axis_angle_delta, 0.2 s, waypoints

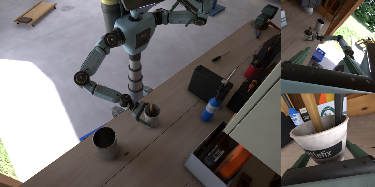R 555 -323 79, 90 34 -26, 35 -94 0, 110. L 358 38 533, -6 -84 -54, -93 -16 34, 110. Camera 932 -762 1066, -46 41 -79, 66 75 0

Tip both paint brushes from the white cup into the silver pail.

right position: 0.3 0.1 -0.1; rotation: -0.07 0.47 -0.88 0.2
left position: 0.0 0.0 0.0
